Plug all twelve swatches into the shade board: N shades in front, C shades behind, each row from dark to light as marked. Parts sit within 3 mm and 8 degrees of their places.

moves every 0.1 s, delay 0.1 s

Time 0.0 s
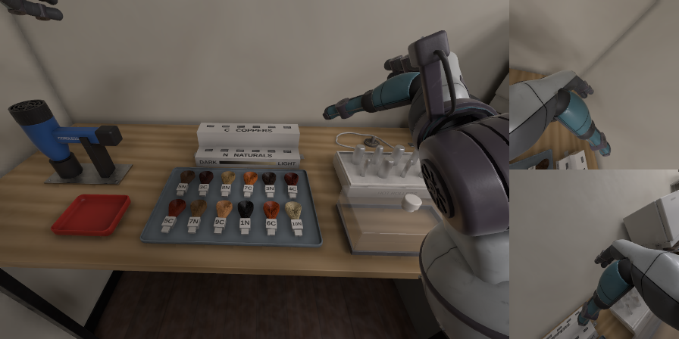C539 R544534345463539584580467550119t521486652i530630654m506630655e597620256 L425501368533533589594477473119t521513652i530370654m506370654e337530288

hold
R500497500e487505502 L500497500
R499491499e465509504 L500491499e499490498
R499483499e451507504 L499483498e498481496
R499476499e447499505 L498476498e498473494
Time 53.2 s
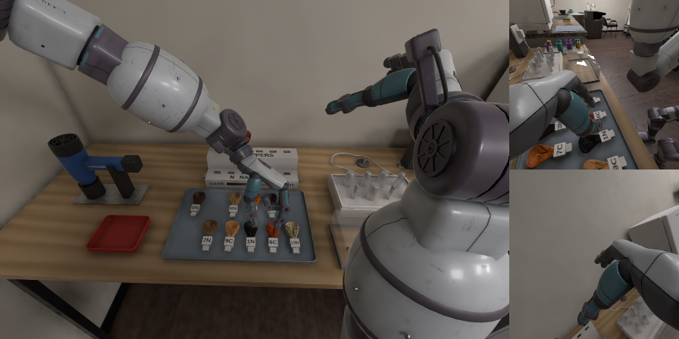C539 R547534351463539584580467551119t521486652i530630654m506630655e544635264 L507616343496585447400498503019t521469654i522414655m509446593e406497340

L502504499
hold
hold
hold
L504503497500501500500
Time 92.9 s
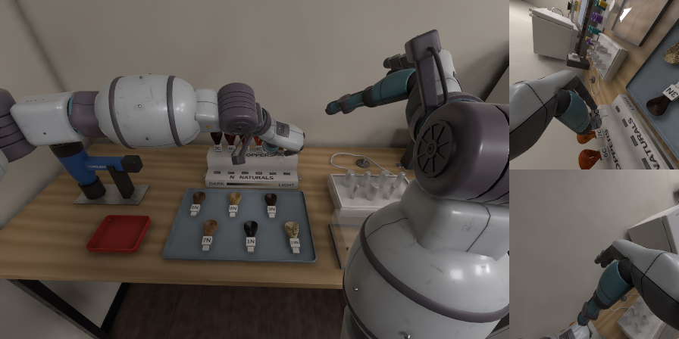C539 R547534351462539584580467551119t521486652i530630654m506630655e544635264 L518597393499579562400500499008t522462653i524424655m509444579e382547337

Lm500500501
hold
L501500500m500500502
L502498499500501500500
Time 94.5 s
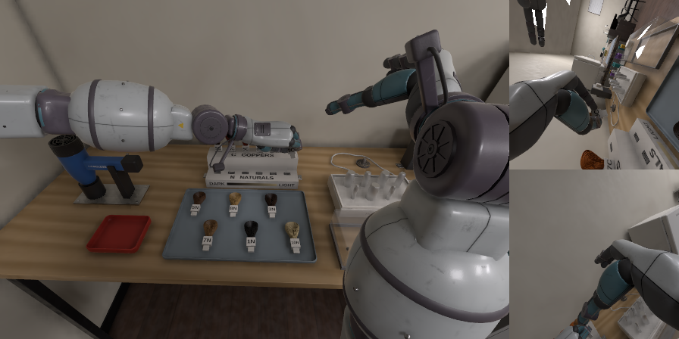C539 R547534351462539584580467551119t521486652i530630654m506630655e544635264 L524591390550565557413541528008t522462653i524424655m509445579e372537330

L499502501501497497500t501489497i501510497e507472502
L499501502501497497500t502488496i502512496
L500502504502496498500t501489497i501510497e514474505
L502503509504491499500t501493498i501506498e524463509
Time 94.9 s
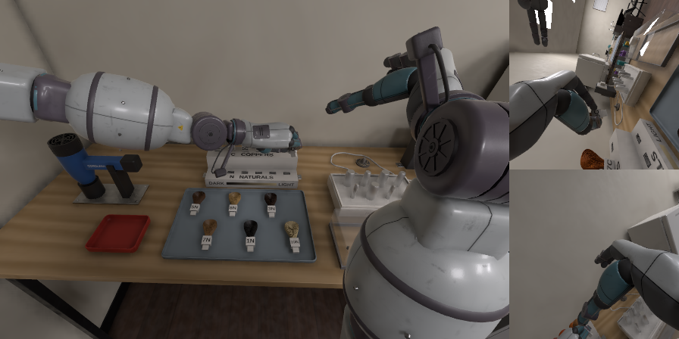C539 R547534350462539584580467551119t521486652i530630654m506630655e544634265 L524591391550562561414545526008t522462653i524424655m509445579e375525332

L506505513506487502500t502492498
L507509517508485507500t501491498i501508498
L507509520509485512500t501489497i501510497e557445513
L506509521509486517500t501488497i501511497e563447510
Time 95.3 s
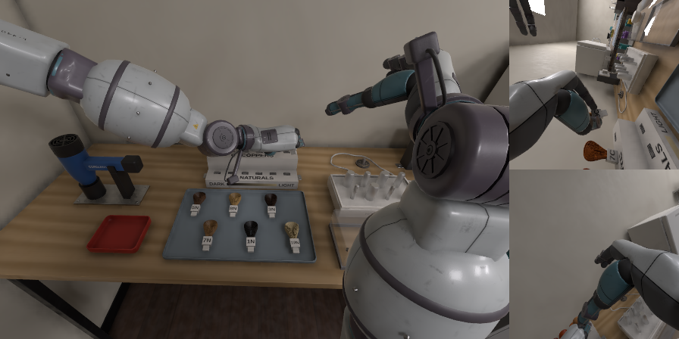C539 R547534351463539584580467550119t521486652i530630654m506630655e544635264 L526594398536557574409539514008t522462653i524423655m509445579e388509337

L506509520508487521500i502512497e568451507
L507507518507488523500e571456504
L506508516505490521500e560468502
L504508515503494513500e532492504
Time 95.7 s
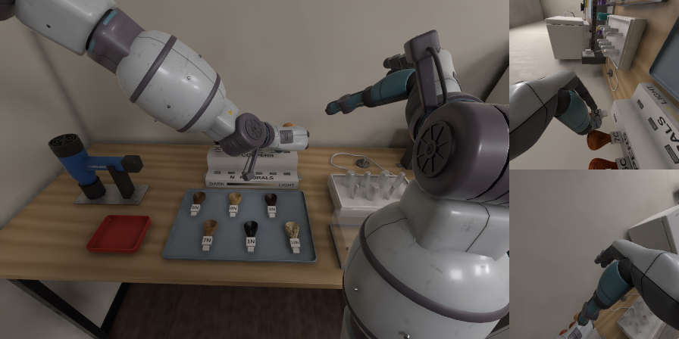C539 R547534351463539584580467550119t521486652i530630654m506630655e544635264 L527597407506555584401511501008t522462653i524424655m509445579e414491340

L501508515e507510506
L498508512t502489497i501510497e495516506
L499506509500500500500t502493498i501506498e493514505
L500504504t501495499i500504499e494513504
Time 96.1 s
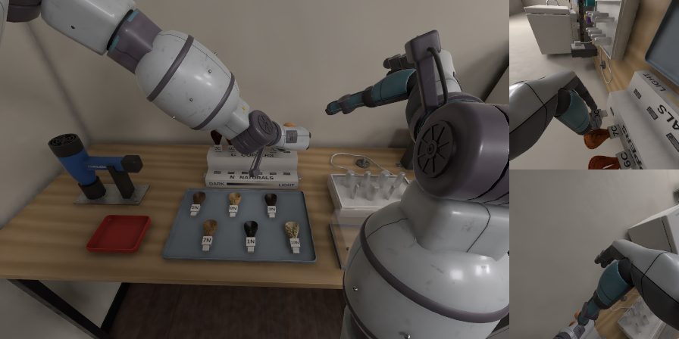C539 R547534351462539584580467551119t521486652i530630654m506630655e544635264 L526600412499554584400503497008t522462653i524424655m509445579e421491342

L501502501m500500501e492512503
L501502499e492510502
Le495508502
L500501500
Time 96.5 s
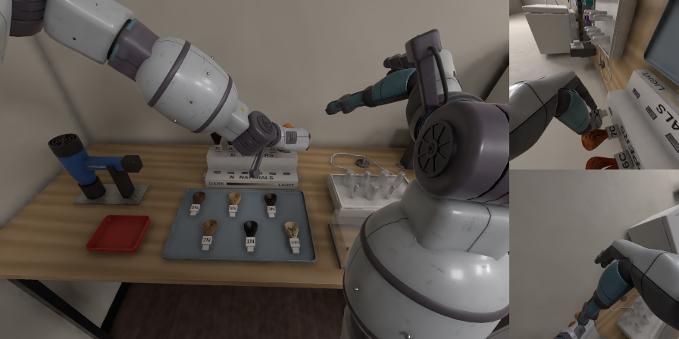C539 R547534351462539584580467551119t521486652i530630654m506630655e544635265 L526601413499553585400503497009t522462653i523423655m509445580e418495343

hold
hold
hold
L501500500500499500500
L502502499500497501500t500496499m500500502e506502502
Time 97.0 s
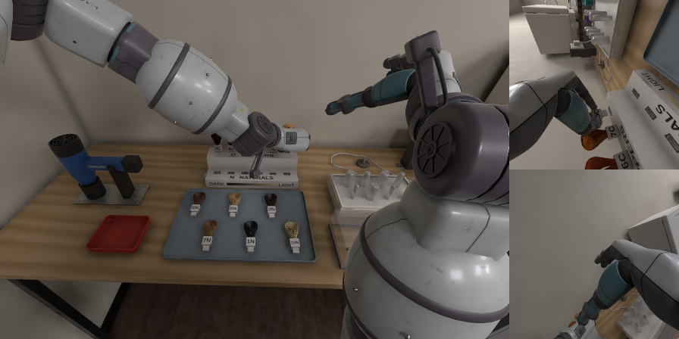C539 R547534351462539584580467551119t521486652i530630654m506630655e544635264 L526601413499553584400503497009t522462653i523423655m509445580e417497343

L503504498500496501500e506504503
L502504498e501507503
L501503499m500500501e496508502
L499503500t500496499i501504499m500500501e494510502
